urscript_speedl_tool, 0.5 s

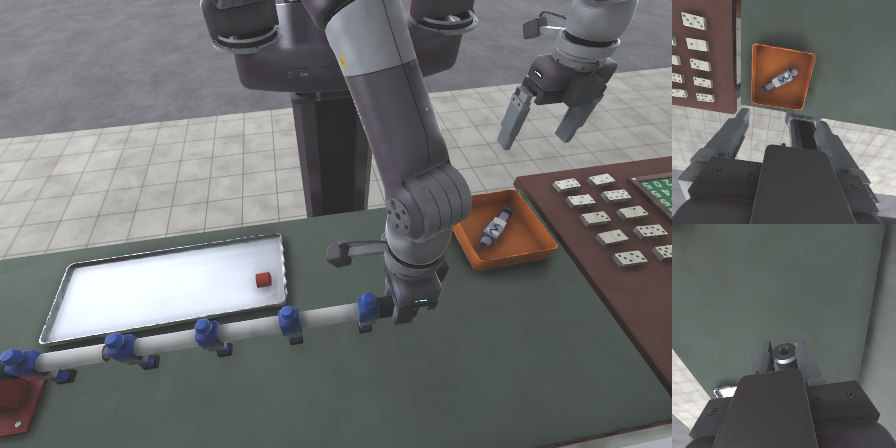R 85 463 216, 0 100 -1, 16 -1 -99, 33. L 321 337 451, 0 100 0, -99 0 -16, 94. Base. Camera 1390, -1 78 63, 100 2 0

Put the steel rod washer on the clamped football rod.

speedl(in_tool([-0.008, 0.000, 0.000, 0.00, 0.00, 0.00]), a=5) # right
rq_move(181) # right
speedl(in_tool([0.000, 0.000, 0.000, 0.00, 0.00, 0.00]), a=5) # left
rq_move(0) # left
set_base([0.000, 0.000, 0.000])
